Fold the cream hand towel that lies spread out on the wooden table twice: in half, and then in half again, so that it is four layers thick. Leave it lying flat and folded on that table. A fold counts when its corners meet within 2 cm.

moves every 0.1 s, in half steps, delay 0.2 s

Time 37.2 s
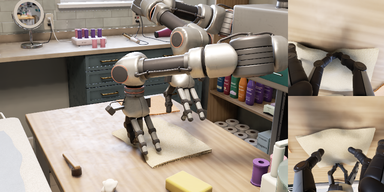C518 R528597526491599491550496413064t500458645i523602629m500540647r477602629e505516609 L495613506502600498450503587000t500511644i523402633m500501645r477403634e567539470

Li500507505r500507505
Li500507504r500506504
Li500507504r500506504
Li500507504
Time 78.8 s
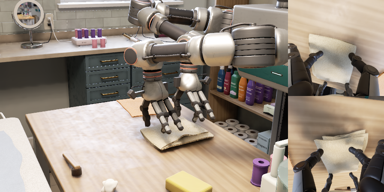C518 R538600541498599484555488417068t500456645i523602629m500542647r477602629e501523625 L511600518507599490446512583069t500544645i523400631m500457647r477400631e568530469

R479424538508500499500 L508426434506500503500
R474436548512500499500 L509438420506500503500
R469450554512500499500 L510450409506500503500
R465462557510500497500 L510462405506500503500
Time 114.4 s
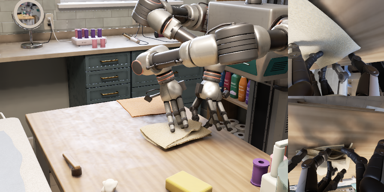C518 R550611535481594473562490422024t500479645i523603629m500520647r477599632e504525607 L536612543538591484521508597068t500543645i523402633m500458646r477402633e562535488

R500510498 Lm500506500
R500510498498500498500
hold
hold
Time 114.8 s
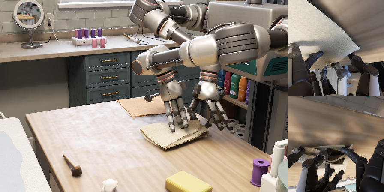C518 R550612535484594471567488426023t500479645i523603629m500520647r477599632e503526608 L536612543538591484521508597068t500544645i523402633m500458646r477402633e562535488

Rm500499499 Lm500506501
Rt500499500
hold
R500502498504502502500
R500496498508504505500t500498501
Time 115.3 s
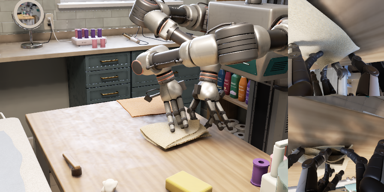C518 R550612535484594471567488426022t500479645i523603629m500519646r477599632e503526608 L536611543538591484521508597068t500544645i523402633m500458647r477402633e562535488

R502496498509516507500 Lm500506500
R502498500509528507500
R502500500511532509500
R500502498513532509500
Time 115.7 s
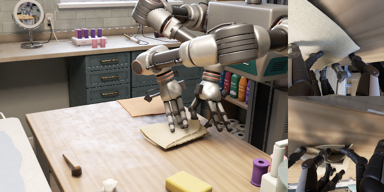C518 R550611535477595479558497419023t500478645i523603629m500519646r477599632e508524603 L536611543538591484521508597068t500544645i523402633m500458647r477402633e562535488

R502502498511530507500 Lm500505500
R502504500510528505500t500501500
R500508500506518503500m500500501 L502502500504500498500
R498508498504508500500 L504498500
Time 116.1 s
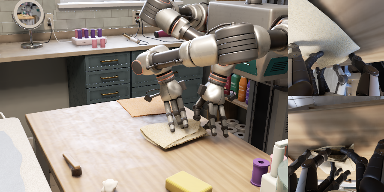C518 R551612535469595494538507408024t500478645i523603629m500520646r477599632e515524597 L536611543538591484521508597068t500544645i523402633m500458647r477402633e562535488

R498508500 L504490500496498502500
R498508500m500499500 L506482499486498503500
L508482495480500504500m500503500
Rt500500499 L511488491480500504500m500498500
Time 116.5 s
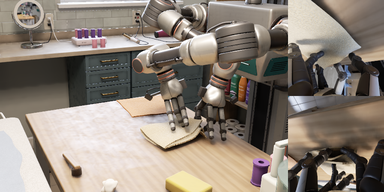C518 R551613535468595497535508407023t500479645i523603629m500519647r477599632e516525596 L537609542537591480520513597064t500544645i523402633m500462647r477402633e561533489

R498504500500500500500 L509496491480500504500m500496500
L507502493482500502500m500496500
L504506496488500501500m500497500
Rm500501501 L500512500494500501500
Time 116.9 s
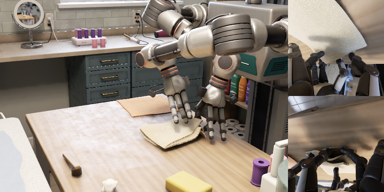C518 R551613535468595496535508407022t500479645i523603629m500519646r477599632e516525596 L539608540535588467520528594067t500544645i523402633m500460647r477402633e559529492

R500504500 L500514500
L500510500
Rm500502501 Lt500500501
L498506498t500500501
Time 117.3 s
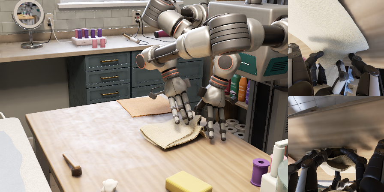C518 R551613535468595496535508406022t500479644i523603629m500518646r477599632e516525596 L539610540534587464520530593067t500543645i523402633m500458647r477402633e558530494

Lt500501500
Lt500501500
hold
Rm500503501
R500506500 Lt500502500
hold
R502506496
R505506492e500522496
R507504489m500505501e501530494 Le497492508
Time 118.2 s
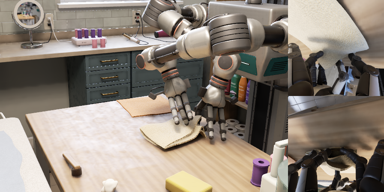C518 R551613535468595496534508406021t500479644i523603629m500518646r477599632e516525596 L539610540534587465520530593067t500543645i523402633m500458647r477402633e558530493

R509504487e505526492
R509504485m500507502e509514491 Lt500503501
R509504485
R509504485m500508503
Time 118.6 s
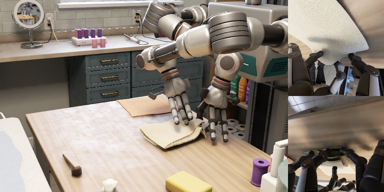C518 R552613532468595497534508406021t500479644i523603629m500517645r477599632e516530594 L539610540534587465520530593067t500543645i523402633m500458647r477402633e558529494

R507502487
R505502488m500509503
R505504492 Lt500503500
Rm500509503
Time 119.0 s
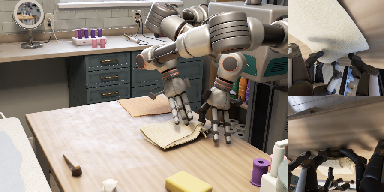C518 R554613530468595497534508406021t500479644i523603629m500517646r477599632e518531593 L539610540534587465520530593067t500543645i523402633m500458647r477402633e558529494

R502502496m500510503 Lt500504500
hold
Rm500511503
hold
R500500500m500511503
R498496504m500512503
R493494507
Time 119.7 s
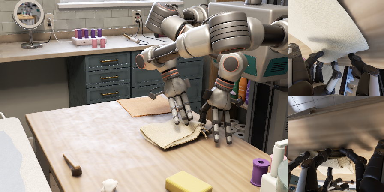C518 R554613530468595497534508406022t500479644i523603629m500518647r477599632e518531593 L539610540534587465520530593067t500543645i523402633m500458647r477402633e558529494

R491494511
R489500513m500504500
R489504513t500501500m500492498r500503497
R493506509t500505499i500498502m500483495r500501499
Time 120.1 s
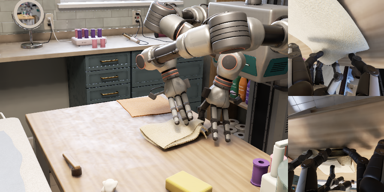C518 R552612532468595496535508407032t500479644i523603629m500528649r477599632e516529595 L539610540534587465520530593068t500544645i523402633m500458647r477402633e558529494

R496508504t500510497i500495504m500476492r500498501
R498508502t500513496i500493506m500477491r500496503
Rt500509497i500494505m500488495r500495504
Rt500503500i500494505m500499501r500496503
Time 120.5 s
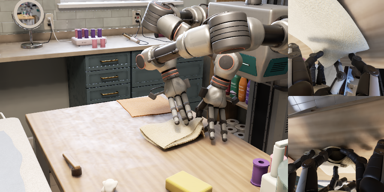C518 R551613534468595496535508407009t500484643i523600632m500510643r477596635e515530596 L539610540534587465520530593068t500544645i523402633m500458647r477402633e558529494

Rt500500501i500494505m500504503
Rt500497502m500507504
Rt500498502i500498502m500505503r500502498
Ri500500499r500504497 Lt500504501
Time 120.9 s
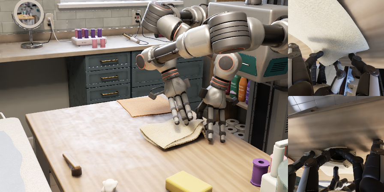C518 R551614534468595496535508407000t500488643i523595636m500506642r477591639e515530596 L539610540534587465520530593068t500544645i523402633m500458647r477402633e558529494

Ri500502499m500503502
Ri500503497r500502498
R498500500498500500500i500504496r500503498 Lt500504500
R500496500496500500500
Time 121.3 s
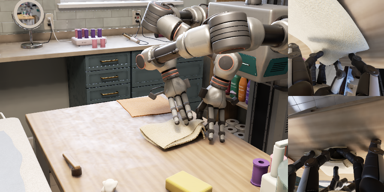C518 R551613534468595496535508407004t500487644i523595636m500509645r477594637e515530596 L539610540534587465520530593068t500544645i523402633m500458647r477402633e558529494

R500494500496500500500i500502499r500503497
R498496500496500498500i500501499m500502501r500504497
Ri500501499r500504497
Ri500502499
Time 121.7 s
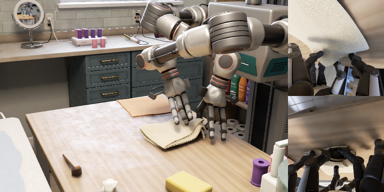C518 R551613534469595493535505406006t500487644i523599633m500510645r477596635e513529597 L539610540534587465520530593068t500544645i523402633m500458647r477402633e558529494

hold
R500502498r500502498
R498504498
R498506500
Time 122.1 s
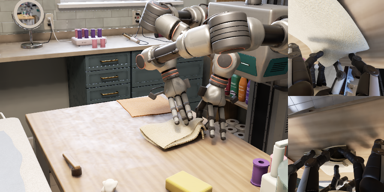C518 R551613534469595493535504406006t500487644i523600632m500511646r477600631e513530597 L539610540534587465520530593068t500544645i523402633m500458647r477402633e558529494

R500508500
R500506500
hold
R498504500
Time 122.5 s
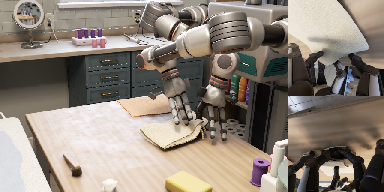C518 R551613534469595493535504406006t500486644i523601631m500511646r477601631e513530597 L539610540534587465520530593068t500544645i523402633m500458647r477402633e558529494

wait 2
L500504502t500503500
L497504506
Rm500501501 L497504510
L495504512t500504500
L495504512
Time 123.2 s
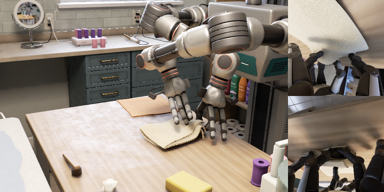C518 R551613534469595493535504406007t500486644i523601631m500511646r477601631e513530597 L539610541534587465520530593067t500543645i523402633m500458647r477402633e557529495

L495504514
L495502514
L495502512t500504500
L495502512
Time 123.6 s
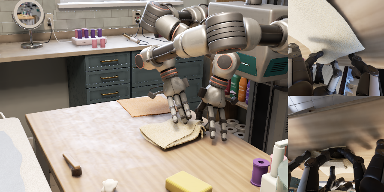C518 R551613534469595493535504406007t500486644i523601631m500511646r477601631e513530597 L538610544534587464520531593069t500545645i523402633m500458647r477402633e556529497

L495502510
hold
Lt500498500m500504499
Lt500492500i500498498m500510499r500498498
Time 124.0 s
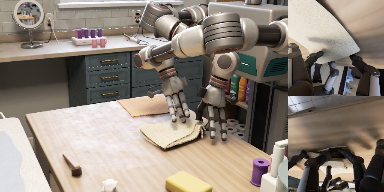C518 R551613534469595493535504406007t500486644i523601631m500511646r477601631e513530597 L537610546534587464520531593071t500547645i523402633m500458647r477402633e555530499

Lt500488499i500501501m500516498r500501501
L500500500t500489499i500504503r500504503
Lt500491499i500505504r500505504
Lt500493500m500504500r500505504
Li500503502
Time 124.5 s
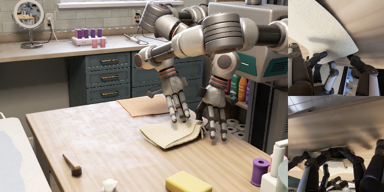C518 R551613534469595493535504406007t500486644i523601631m500511646r477601631e513530597 L537610546534587464520531593047t500537644i523405636m500472645r477405636e555530499

Li500500499m500500501r500500499
Lt500497500i500497498m500501501r500497498
Li500498499m500500501
L494498495498500500500i500499499r500499499
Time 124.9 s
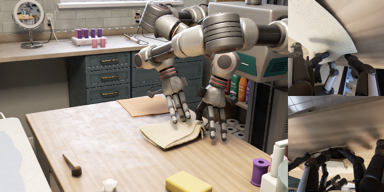C518 R551613534469595493535504406007t500486644i523601631m500510646r477601631e513530597 L537610546534587464520531593040t500532644i523409638m500474645r477409638e555530499

L491496493496500500500i500496497r500496497
L489494493494500501500
L489490493492500503500i500496497r500493494
L491486491490500503500i500497497
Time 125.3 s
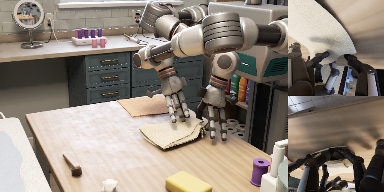C518 R551613534469595493535504406007t500486644i523601631m500510646r477601631e513530597 L536609545534586463520533593039t500531644i523404635m500474646r477406637e554529500

L497484488490500501500r500497497
L504486482492500501500t500504501i500495496m500493501r500497498
L508488477492500501500t500510501m500487501
L512494473492500501500t500513500m500485500r500496497
